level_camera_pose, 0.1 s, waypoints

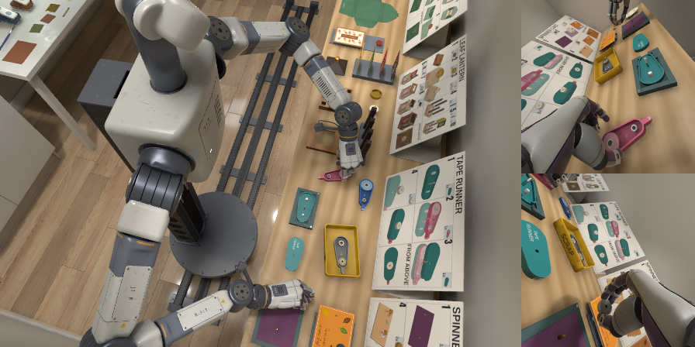R 117 1062 119, 51 82 -26, 83 -40 38, 20, tips 15 29 124, 24 64 125, 7 64 125, -10 42 56, -22 42 51. L 288 1095 568, 1 100 -4, -15 4 99, 34, tips 15 -13 124, 15 -81 126, 6 -44 74, -10 -40 66, -21 -39 60. Base. Camera 1942, 0 89 45, 100 0 0
R529766280551582474583460538020t500500500i500500500m500500500r500500500l500500500 L572774392501600496485504599034t500500500i500500500m500500500r500500500l500500500 B500500500

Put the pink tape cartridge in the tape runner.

R529766280551583475583461539005t501514496i499492498m500495498r501499500 L572779392501600496484504599036t500502500i501498500r500500499l499500499
